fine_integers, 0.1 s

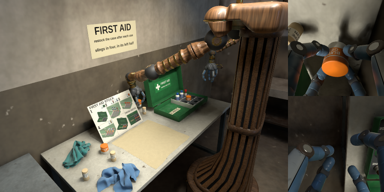R 348 -550 989, 0 0 -100, 79 62 0, 52, tips 0 -19 179, 52 0 179, 0 52 179, -17 0 179. L 802 110 885, -5 -27 -96, 78 59 -21, 48, tips 0 34 178, 32 0 177, 0 -34 178, -34 1 178. Base. Camera -279 1429 1678, 56 -73 -40, -81 -59 -5
34763,-55049,98862,-13696,-28252,4,5189,0,-1942,17907,5245,22,17896,20,5207,17854,-1728,-8,17886,80241,10957,88486,13185,27391,-4132,4812,0,3358,17833,3250,35,17732,37,-3414,17772,-3357,58,17794,0,0,0

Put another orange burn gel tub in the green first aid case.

34778,-55059,98847,-13696,-28248,12,5253,0,-1929,17900,5235,30,17903,29,5197,17860,-1682,-22,17893,80351,13090,89099,13686,27446,-3756,3317,0,2050,17241,1605,17,16959,14,-1497,16914,-1520,26,16955,3,-11,1
